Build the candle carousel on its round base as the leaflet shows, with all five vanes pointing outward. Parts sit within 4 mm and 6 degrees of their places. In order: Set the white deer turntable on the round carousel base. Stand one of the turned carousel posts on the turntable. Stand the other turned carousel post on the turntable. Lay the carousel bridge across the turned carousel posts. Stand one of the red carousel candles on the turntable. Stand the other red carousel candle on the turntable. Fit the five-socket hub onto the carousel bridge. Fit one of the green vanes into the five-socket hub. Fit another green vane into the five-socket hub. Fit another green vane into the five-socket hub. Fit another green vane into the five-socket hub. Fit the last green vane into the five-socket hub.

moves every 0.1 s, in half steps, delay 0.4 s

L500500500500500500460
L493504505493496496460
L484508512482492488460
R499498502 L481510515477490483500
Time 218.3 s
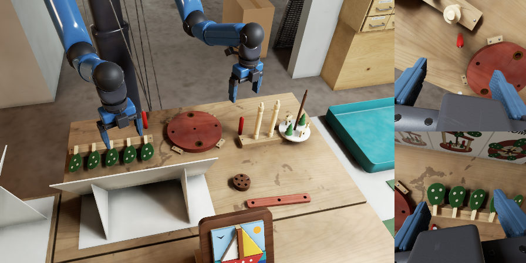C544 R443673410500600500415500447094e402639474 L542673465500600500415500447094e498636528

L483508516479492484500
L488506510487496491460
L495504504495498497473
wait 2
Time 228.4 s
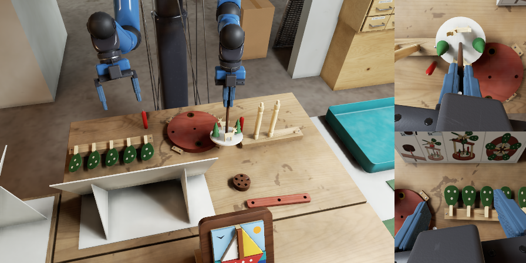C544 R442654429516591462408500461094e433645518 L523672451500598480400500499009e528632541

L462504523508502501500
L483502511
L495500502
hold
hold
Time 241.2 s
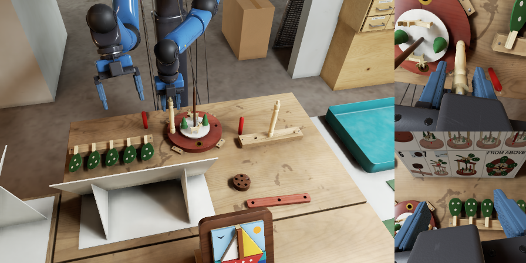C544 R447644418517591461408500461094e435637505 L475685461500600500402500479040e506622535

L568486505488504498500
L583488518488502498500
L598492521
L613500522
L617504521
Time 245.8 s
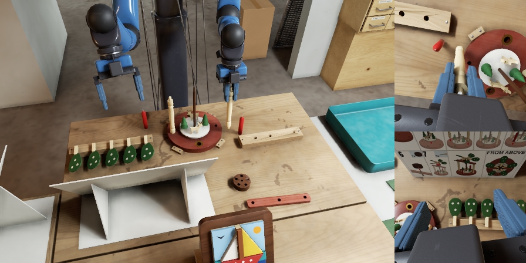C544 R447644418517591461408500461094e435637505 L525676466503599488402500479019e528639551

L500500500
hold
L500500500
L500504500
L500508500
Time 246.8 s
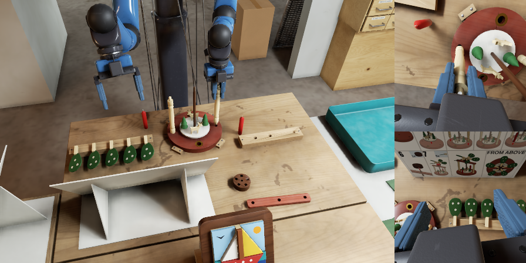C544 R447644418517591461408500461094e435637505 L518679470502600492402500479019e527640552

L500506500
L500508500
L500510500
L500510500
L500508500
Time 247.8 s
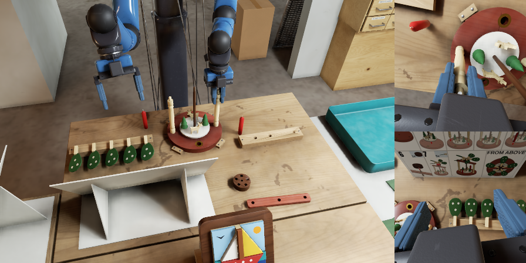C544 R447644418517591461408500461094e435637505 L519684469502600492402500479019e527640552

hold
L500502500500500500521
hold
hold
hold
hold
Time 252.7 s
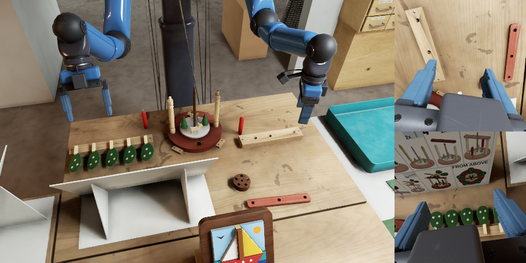C544 R423644401509591459403500478094e426637488 L580664424502600500481500402068e557624497

B519499480
L500498504 B516499484
B512500487
B508500491
hold
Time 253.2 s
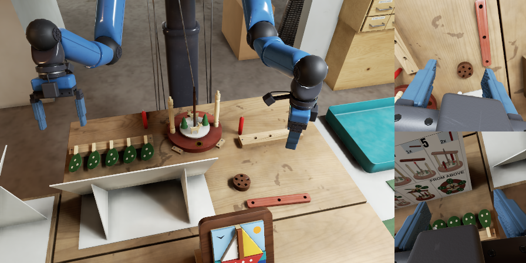C544 R408644393505591458401500488094e420637480 L567665400502600500471500404068e551624476

hold
hold
hold
hold
hold
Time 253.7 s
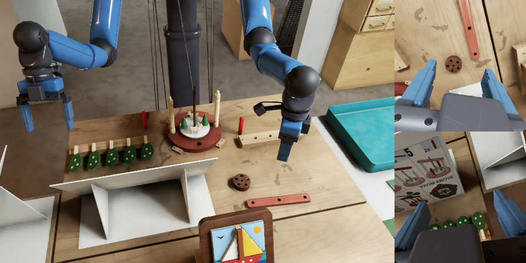C544 R403644391504591458400500491094e418637478 L562665393502600500468500405068e549624471

hold
R500504500 L500504500
R500512502e500514500 L500512502e500514500
R500524502e500528498 L500524502e500528500
R500534500e500538498 L500536502e500538500
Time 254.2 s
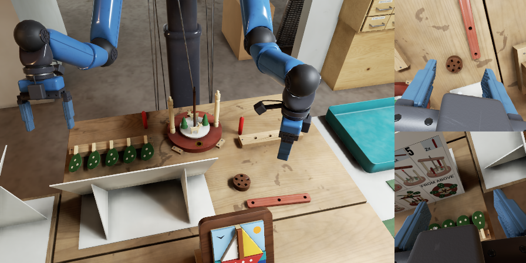C544 R403644392504590458400500491094e418637479 L562664394502600499468500405068e550624471

R500544498e500542502 L500544500e500540500
R500552500e502544506 L500550498e500542502
R500546500e500542504 L500544498e500540500
R500540502e500540500 L500542502e500540500
R500536502e500538500 L500538502e500540500
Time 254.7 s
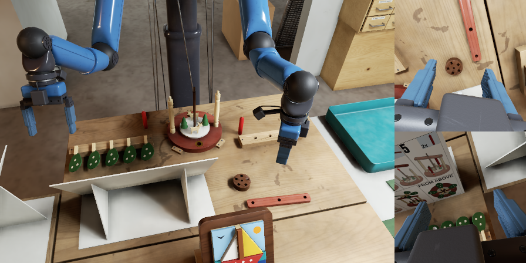C544 R403649392504590458400500491094e418643479 L562670394502600499468500405068e550629471

R500538502e500538500 L500536502e500540500
R500540500e500540500 L500538500e500540500
R500538500e500540498 L500538500e500540500
R500538500e500540498 L500538500e500540500
R500538500e500540500 L500538500e500540500
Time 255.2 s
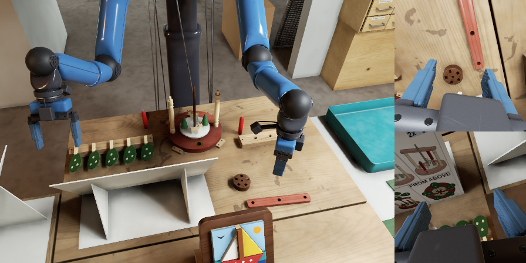C544 R403663391504590458400500491094e419657479 L562684394502600499468500405068e549643471

R500540502e500540500 L500542500e500540500
R500538502e500540500 L500540500e500540500
R500538500e500540500 L500536500e500540500
R500538500e500540500 L500538500e500540500
R500540500e500540500 L500540500e500540500
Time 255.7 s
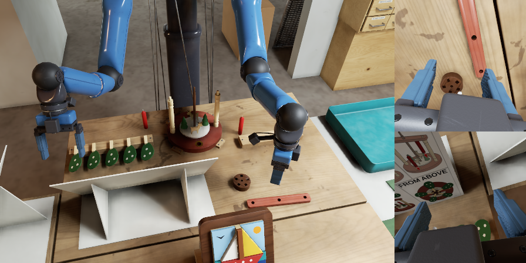C544 R403674391504591458400500491094e419668479 L562695393502600499468500405068e549654471

R500536500e500538498 L500536502e500540500
R500528500e498536494 L500528502e500538498
R500516502e498526494 L500518500e500526498
hold
R500500500
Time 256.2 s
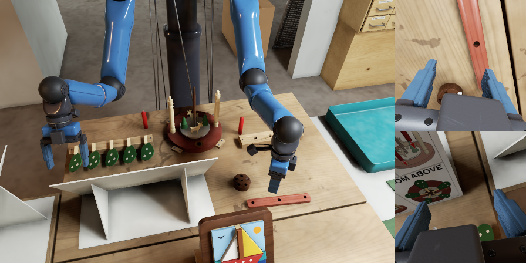C544 R403684391504590458400500491094e419677479 L562705393502600499468500405068e549663471

hold
hold
hold
L502494490500484500500
L504484478500466502500
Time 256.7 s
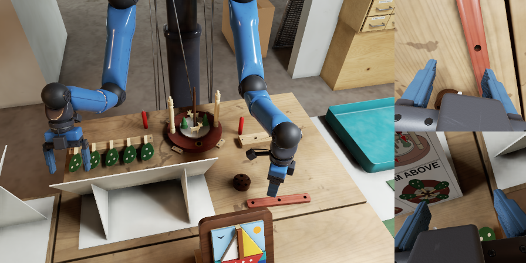C544 R403688391504590458400500491094e418682478 L562709393502600499468500405068e550669471

L507478468500454502500
L509476462500450502500
L507480470500460502500
L504488482500474502500
L502494492
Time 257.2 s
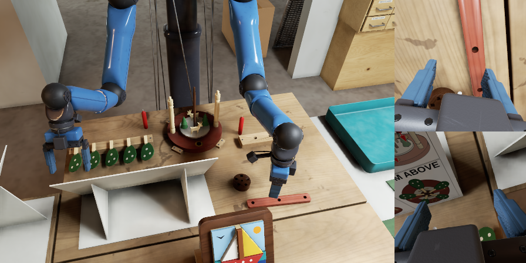C544 R403689391504591458400500491094e418682478 L563707390501600500485500401068e550664467

L500496498498496500500
hold
hold
L502526504
L506552508
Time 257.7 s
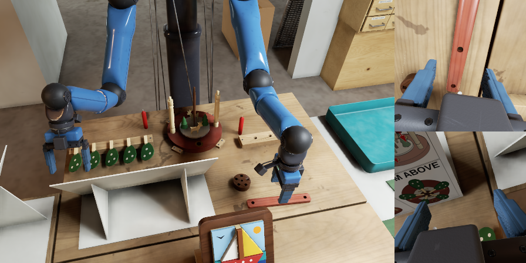C544 R403689391504591458400500491094e418682478 L564703384500600500512500401068e552658462

L510560506502498500500
L512554500
L510544500
L508532500498500500500
L504516500
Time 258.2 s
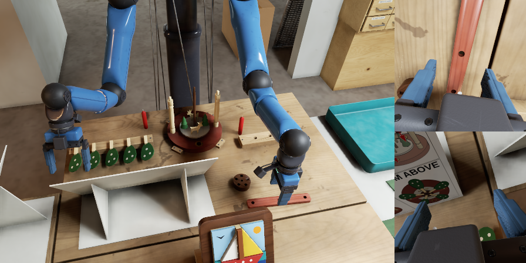C544 R403689391504591458400500491094e418682479 L565711385500600500513500401068e552660464

hold
hold
L500500502500500500460
L500500500500500500460
L500498500500500500460
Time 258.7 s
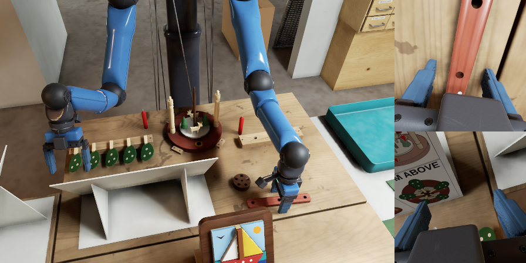C544 R403689391504591458400500491094e418682478 L567720385500600500514500401068e553659464

L500498500
L500500502500500500460
L500500500500500500460
hold
hold
hold
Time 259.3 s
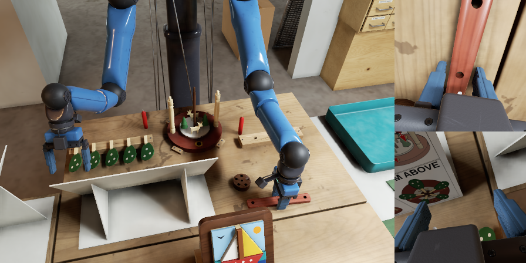C544 R403689391504591458400500491094e418682479 L567720385500600500514500401034e553659464

hold
L498474504
L492446510
L472438523500498500500
L453444537
L455462535502498500500
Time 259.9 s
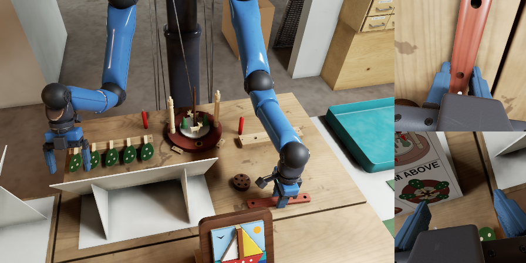C544 R403689391504591458400500491094e418682479 L567719385500600500514500401030e553659464

L468478525
L484492514
hold
hold
hold
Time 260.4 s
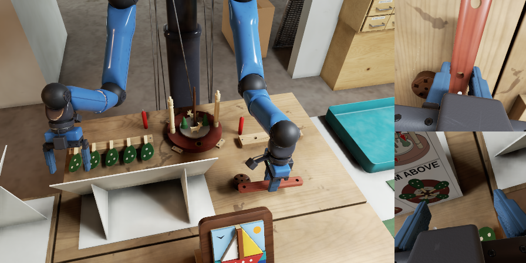C544 R403689391504590458400500491094e418682479 L557705393500600500515500401030e548667469

R500498502 L500496502
R500492502 L500492502
R500482500e500484500 L500484500e500484502
R500472500e500468502 L500470500e500468502
R500462502e500460502 L500460500e500460502
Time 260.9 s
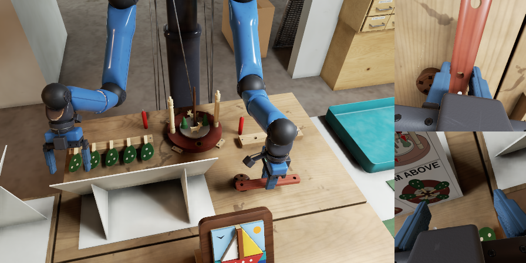C544 R403689391504591458400500491094e418682478 L557705393500600500515500401030e548668470

R500454502e500458498 L500452502e500460500
R500446502e498456494 L500446502e500458498
R500452502e498458496 L500452500e500460500
R500464500e500462500 L500462500e500462500
R500464500e500462502 L500464500e500462500
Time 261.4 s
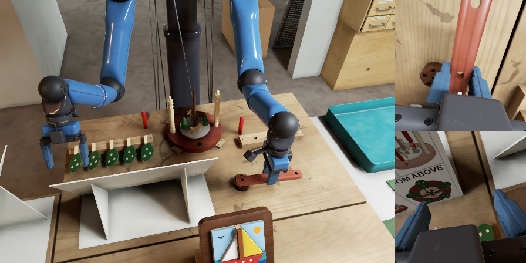C544 R403680391504590458400500491094e418674478 L557696393500600500515500401030e548659470

R500460500e500460500 L500460500e500460500
R500458500e500460500 L500458500e500460500
R500462500e500462500 L500460500e500462502
R500460502e500462500 L500460500e500462500
R500462502e500462502 L500464500e500464502
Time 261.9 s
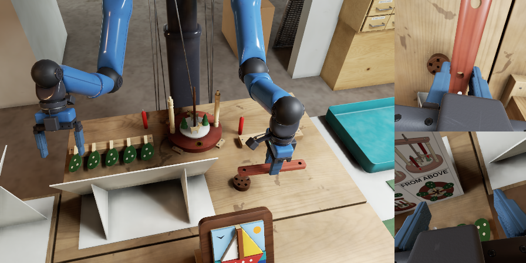C544 R403668391504591458400500491094e418663478 L557684393500600500515500401030e548648469

R500464500e500462502 L500462500e500462502
R500462500e500460500 L500460502e500462502
R500458500e500460500 L500458502e500462502
R500460502e500460500 L500462502e500462502
R500460502e500460500 L500460500e500460500
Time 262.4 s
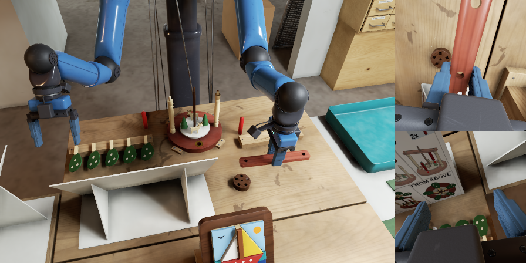C544 R403657391504590458400500491094e418652478 L557674393500600500515500401030e548637469

R500462500e500462502 L500462500e500460500
R500470500e502464506 L500470500e500464502
R500484500e502476506 L500482500e500476504
hold
hold
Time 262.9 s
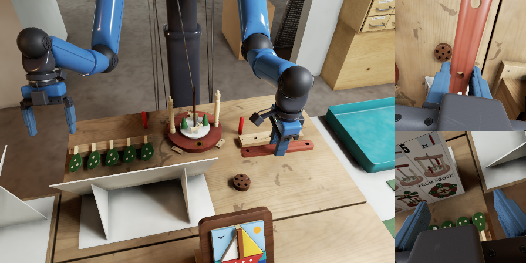C544 R403647391504590458400500491094e418643478 L557664393500600500515500401030e548629469

hold
R500496500
hold
L500498502 B499501500
B495504500
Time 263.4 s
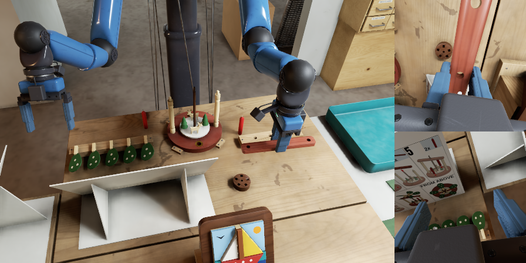C544 R403644391504591458400500491094e418638479 L557661393500600500515500401030e548623470

B489510500
B482517500
B475523500
B470527500
B466531501
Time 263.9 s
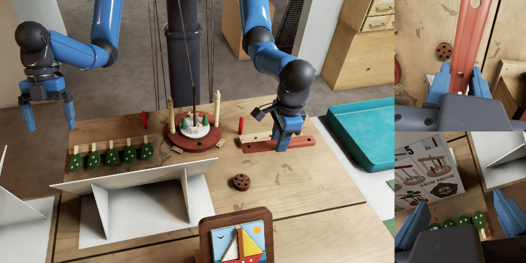C544 R404645393504591458400500491094e420638481 L558661395500600501515501401030e550623472

B463534501
B461535500
B461535500
B462535500
B464533500
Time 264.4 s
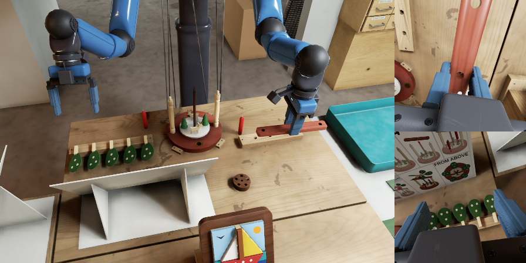C544 R418644410504591458400500491094e431638495 L572661412500600500515500401030e560623486

B467530500
B471526500
B477521500
B483515501
B490509500
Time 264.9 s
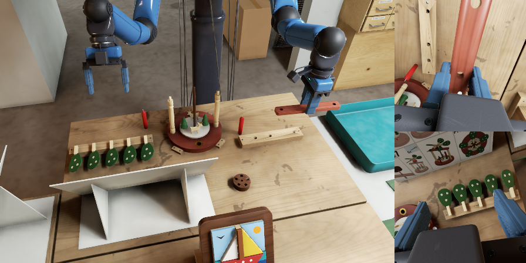C544 R437644435504590457400500491094e451638521 L590660437500600500515500401030e581623513

hold
hold
hold
hold
hold
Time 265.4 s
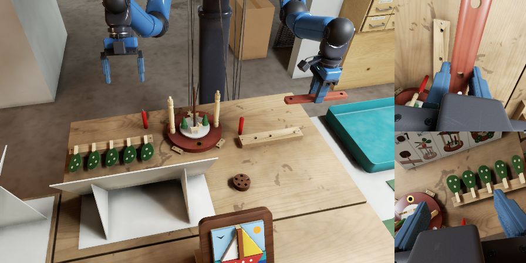C544 R443643444504590457400500491094e458638530 L597660446499600500515500401030e587623522

hold
hold
hold
hold
L472504497
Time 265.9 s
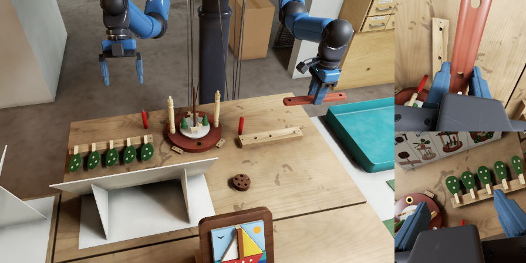C544 R442644443504591458400500491094e458638530 L596661445500600500515500401030e587623521

L440510501500498502500
L412510506498498504500
L390508510498498506500
L380506514
L380504516500500504500
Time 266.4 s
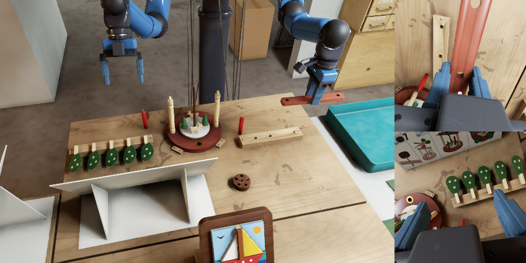C544 R443644443504591458400500491094e458638530 L592661445500600500515501401030e586623522

L380502520500498504500
L382500522500498504500
L381494524
L383490528
L383488530500498502500
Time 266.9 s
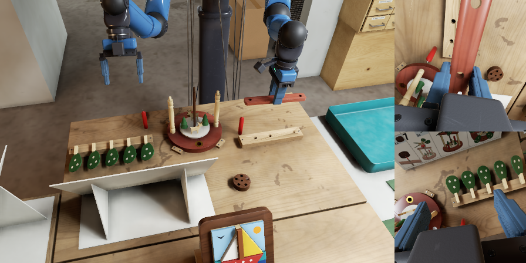C544 R443644443504591458400500491094e458638530 L558664449496600499517500402030e570627525

L385486532
L387484534500498500500
L387484534500498498500
L397488534502498496500
L411492532502498494500
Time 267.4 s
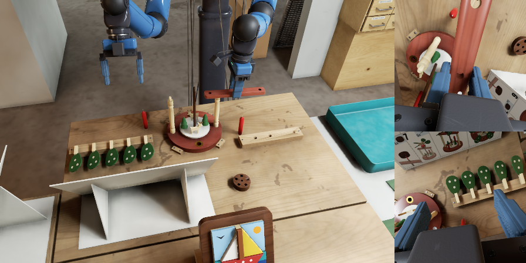C544 R443644443504591458400500491094e458638530 L528662455494600499519500402030e559627528

L435498525500498494500
L458504517
L480504510500500500500
hold
hold
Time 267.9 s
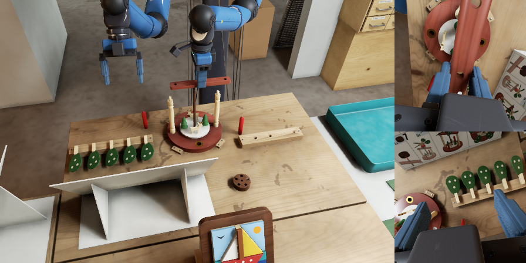C544 R442644443504591458400500491094e458638530 L500659464499600500521500402030e543622530

hold
L500500500
L500504500
L500508500
L502510500
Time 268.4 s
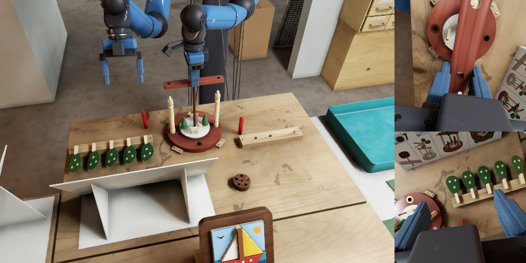C544 R443644443504591458400500491094e458638530 L496660466499600500521500402030e540620530

L502508498
L502506498
L500506500
L500506502
L500506502
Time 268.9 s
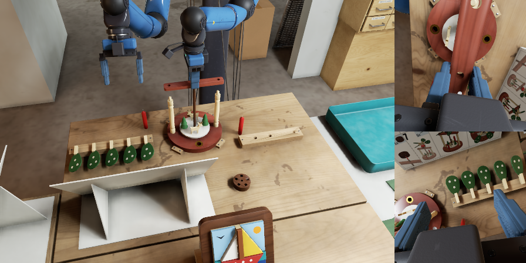C544 R442644443504591458400500491094e458638530 L496662466500600500521500402030e540621531

L500508500
L500510500
L500510500
L500508500
hold
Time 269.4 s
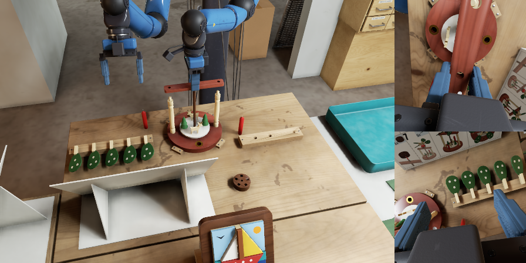C544 R443644443504591458400500491094e458638530 L497664466500600500521500402030e540621531

L500500502
hold
hold
L502500500
L502504500
L500508500
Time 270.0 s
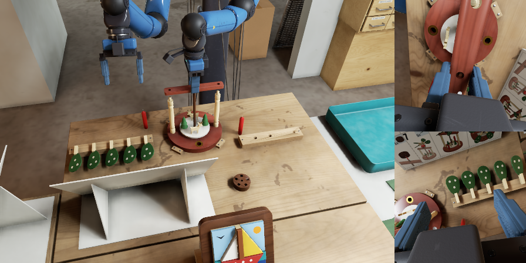C544 R443644443504591458400500491094e458638530 L496666466499600500521500402030e540621531

L500508500
L500506500
L502506500
L502506500
L500508502
L500508502
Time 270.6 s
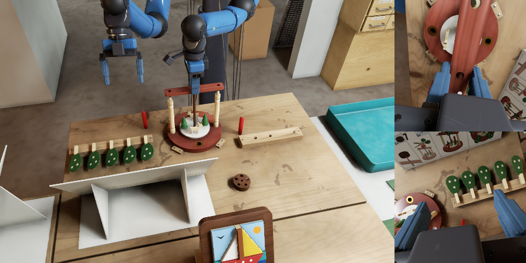C544 R443644443504591458400500491094e458638530 L497667465499600500521500402030e541622531

L500508500
L500506500
L500506500
L500506500
L500508502
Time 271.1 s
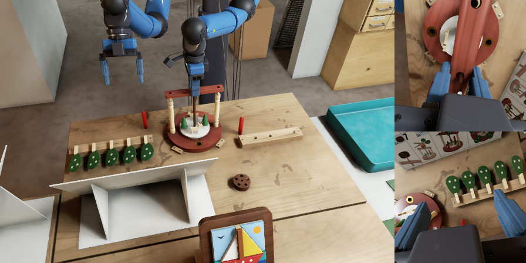C544 R443644443504591458400500491094e458638530 L497670466500600500521500402030e541622531

L500508502
L500510500
L500510500
L500508500
L500508500
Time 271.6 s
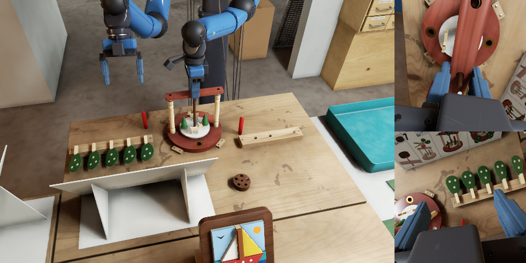C544 R443644443504591458400500491094e458638530 L497672466500600500521500402030e541622532

hold
L500502502
hold
hold
L500502500500498500518
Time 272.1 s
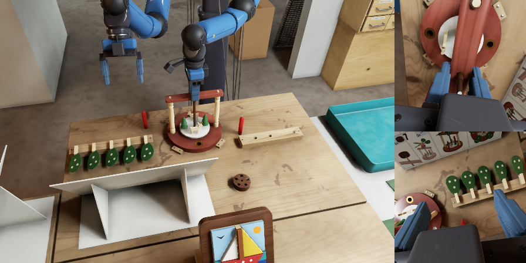C544 R443644443504591458400500491094e458638530 L497675465500600500521500402030e541622532

hold
hold
hold
hold
hold
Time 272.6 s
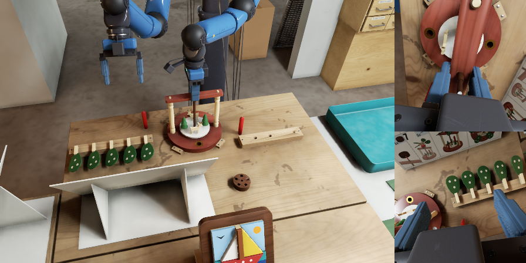C544 R443644443504590458400500491094e458638530 L497675465500600500521500402030e541623532

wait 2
R502520514506502500486 L522498504
R503544530512504500500 L542500509
R507566546516506502500 L552500513
R509582558522506502500 L554498513
R511590564524508500500 L554500513
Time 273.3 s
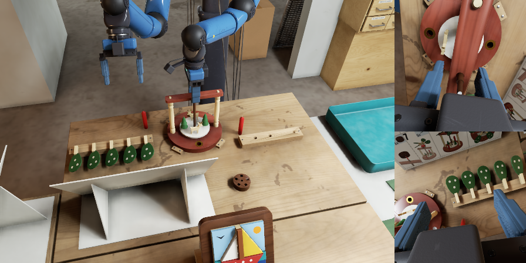C544 R443644443504591458400500491094e458638530 L497675466500600500522500402048e541623532

R509592566524508500500 L554500513
R507592566526508501500 L554500511
R509590564526508501500 L552500511
R509582556522508500500 L552502511
R507570548518506498500 L556502511502502500500
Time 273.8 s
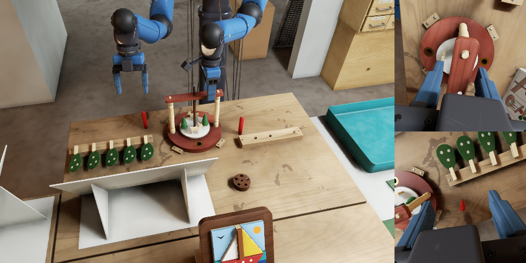C544 R445668460500598478400500498080e462645543 L513675469499600500522500402048e551633538

R505548536514504498500 L566510507500514500500
R504530524510502500500 L578518502500528502500
R502516512 L590522498500548502500
R502504504 L600524494500566500500
L600524494500574498500
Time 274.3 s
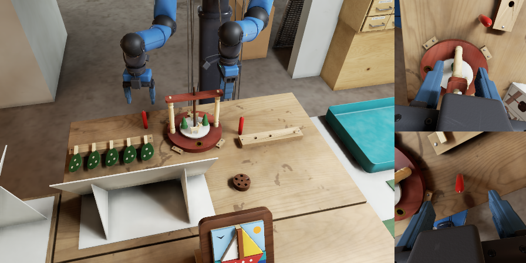C544 R446688473500600496400500504080e465648550 L527675472499600500519500402048e558637542

L592520494500574498500
L582518496500568498500
L572514495498558498500
L552510497498542498500
L532506499500528498500
